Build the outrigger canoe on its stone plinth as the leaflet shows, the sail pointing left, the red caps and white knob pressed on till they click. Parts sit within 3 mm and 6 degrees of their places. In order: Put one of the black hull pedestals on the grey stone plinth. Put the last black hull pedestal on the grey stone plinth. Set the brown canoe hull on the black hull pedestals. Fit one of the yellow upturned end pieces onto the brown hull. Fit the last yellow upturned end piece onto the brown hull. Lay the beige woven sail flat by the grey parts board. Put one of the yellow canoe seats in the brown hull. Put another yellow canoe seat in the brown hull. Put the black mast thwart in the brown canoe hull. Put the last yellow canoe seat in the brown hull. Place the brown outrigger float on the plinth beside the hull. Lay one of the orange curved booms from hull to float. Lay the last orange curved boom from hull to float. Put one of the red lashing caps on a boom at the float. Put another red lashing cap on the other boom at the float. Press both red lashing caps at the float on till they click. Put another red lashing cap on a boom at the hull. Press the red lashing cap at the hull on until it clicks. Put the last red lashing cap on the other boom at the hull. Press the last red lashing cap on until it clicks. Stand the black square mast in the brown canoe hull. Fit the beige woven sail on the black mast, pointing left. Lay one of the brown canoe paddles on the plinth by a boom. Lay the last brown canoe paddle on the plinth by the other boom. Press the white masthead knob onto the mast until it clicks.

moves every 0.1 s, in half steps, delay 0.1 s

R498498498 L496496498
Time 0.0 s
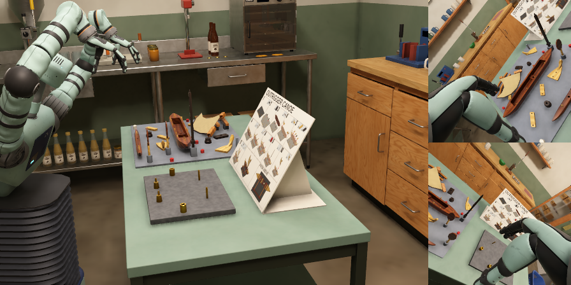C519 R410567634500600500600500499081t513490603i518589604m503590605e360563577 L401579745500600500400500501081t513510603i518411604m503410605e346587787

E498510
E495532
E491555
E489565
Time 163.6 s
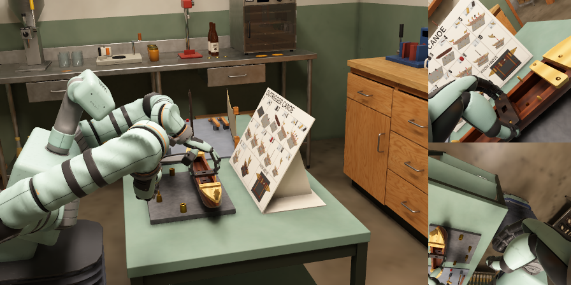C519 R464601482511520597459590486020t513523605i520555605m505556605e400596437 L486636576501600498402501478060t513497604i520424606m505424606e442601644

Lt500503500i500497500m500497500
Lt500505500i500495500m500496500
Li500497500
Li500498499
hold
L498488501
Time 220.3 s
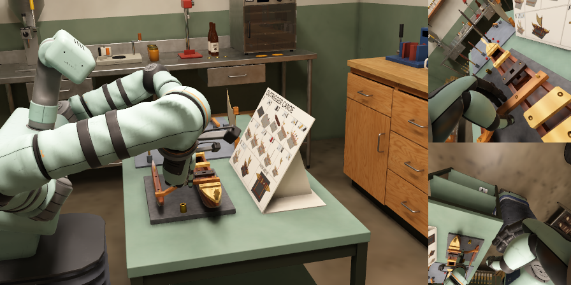C519 R484580449511520597459590486020t513523605i520555605m505556605e416564404 L475636559501600500525500403024t513479605i520442606m505442605e451569599

L497474503
L504456507500508500500t500501500i500499500m500499500e488474505
L515440519500518500500e479460513
L529438536500526500500
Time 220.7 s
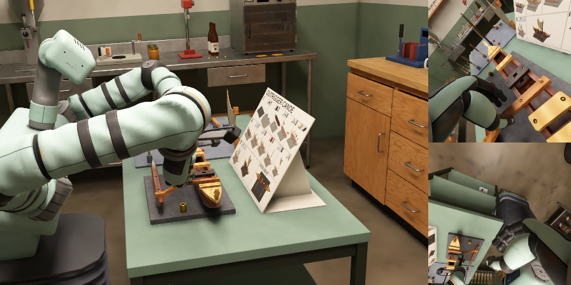C519 R484580449511520597459590486020t513523605i520555605m505556605e416564404 L476631560501600500522499403024t513479605i520442606m505442605e450566600

L544448555500532500500
L557460568500536500500
L562466571500536500500
L562470571502536499500
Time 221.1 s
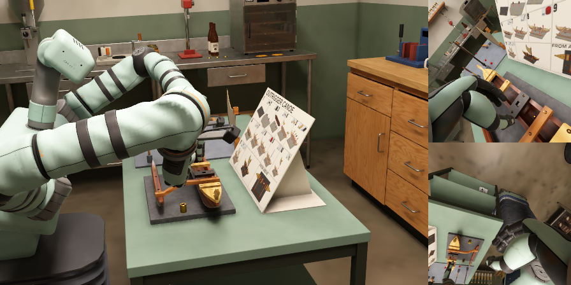C519 R484580449511520597460590486020t513523605i520555605m505556605e416564404 L485620571500600499499499400026t513480605i520441606m505441605e443557606

L564470572501536498500
L561472573501536498500
L561476575501536498500
L558480570501534498500
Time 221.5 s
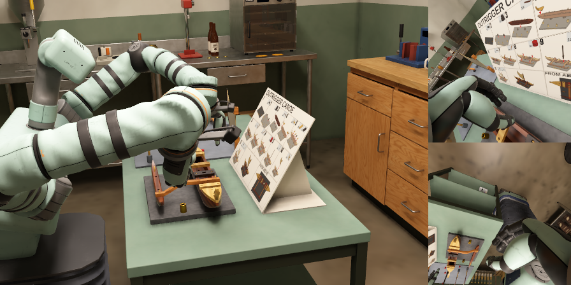C519 R484580449511520597459590486020t513523605i520555605m505556605e416564404 L499614587500600499472499404026t513480605i520441606m505441605e439555615

L553486560501528498500
L542492546501522498500
L527496534501516498500
L514496521501510498500
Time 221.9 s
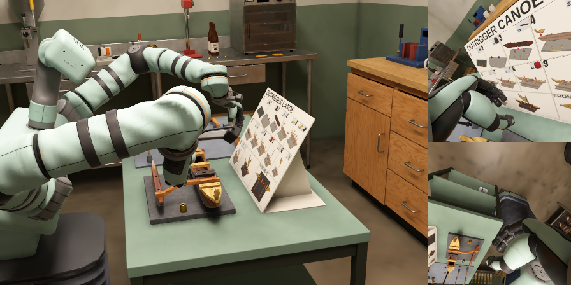C519 R484580449511520597459590486020t513523605i520555605m505556605e416564404 L511611600499600499452499412026t513480605i520441606m505441605e437557621

hold
hold
hold
hold
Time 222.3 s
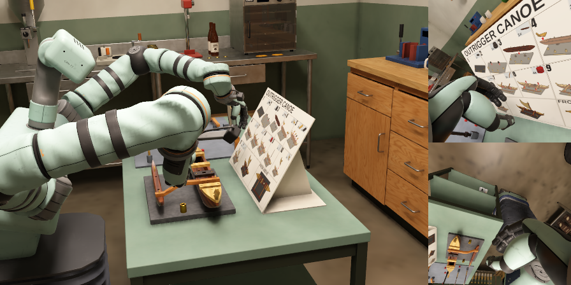C519 R484580449511520597460590486020t513523605i520555605m505556605e416564404 L513611602500600500448500415026t513480605i520441606m505441605e436558622

hold
L498500501
hold
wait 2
B500502500
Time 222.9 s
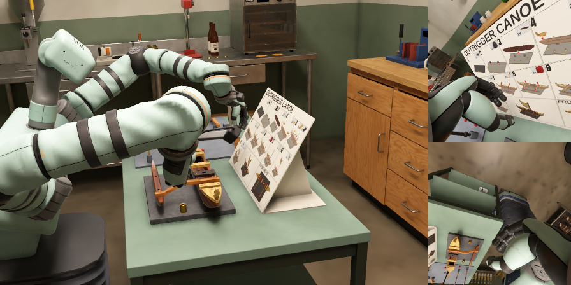C519 R484580449511520597459590486020t513523605i520555605m505556605e416564404 L513612602500600500448500414026t513480605i520441606m505441605e437558622

B500507500
B500516500
B500525500
L495498509 B500532500
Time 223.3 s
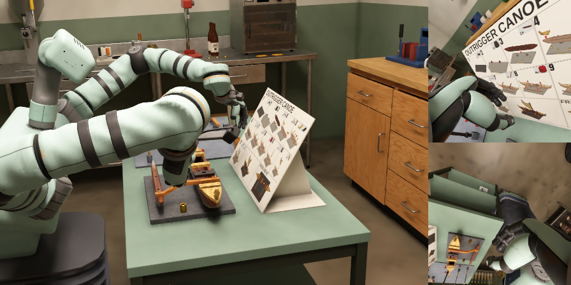C519 R484580453511520597459590487020t513523605i520555605m505556605e414564411 L512611606500600500448500414026t513480605i520441606m505441605e435559629

B500539500
B499546500
B499553500
B500558500
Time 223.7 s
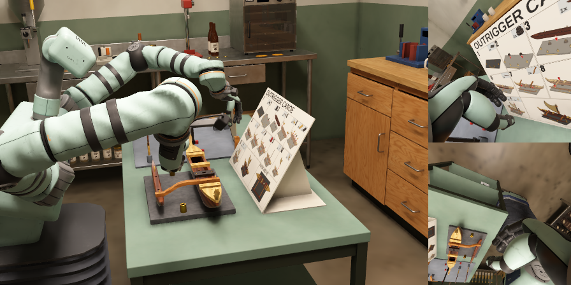C519 R480580469511520597459590486020t513523605i520555605m505556605e411564424 L509612622500600500448500414026t513480605i520441606m505441605e432558642

B500562499
B500565500
B499568500
B499570500
